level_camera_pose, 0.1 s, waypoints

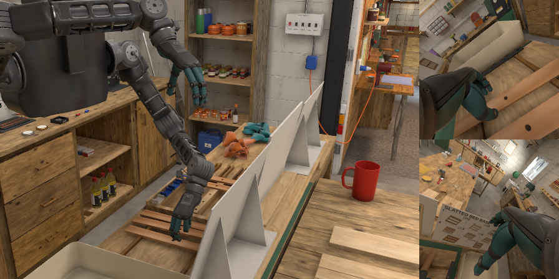R -55 276 1044, 0 100 0, 76 0 -65, 96, tips 15 -12 123, 21 106 124, 4 106 125, -13 107 122. L -81 791 1205, -2 100 -2, 41 3 91, 43, tips 15 -18 124, 24 -76 125, 6 -76 126, -10 -40 66. Base. Camera 866, 1 35 93, 100 -2 0
R486569511500600500576500435096t500500500i500500500m500500500r500500500 L480698551498600498541503591043t500500500i500500500m500500500r500500500 B500500500

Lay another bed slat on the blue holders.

L480700551498600497541503591043t500499500 B500501500
